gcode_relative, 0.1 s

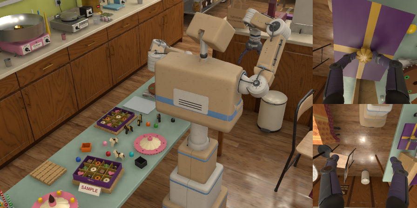R 386 -140 426, 0 0 -100, 0 100 0, 126, tips 0 -74 146, 0 74 147. L 363 260 80, 0 0 -100, -25 97 0, 31, tips 0 23 146, 0 -24 146. Base. Camera -1415 -617 1298, 71 45 -54, 52 -85 -3

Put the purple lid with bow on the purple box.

T1 G91 G1 X0.2 Y-0.8 Z-0.1
T2 G91 G1 X-11.3 Y17.2 Z8.7 A0.0 B0.0 C0.0 S16.4
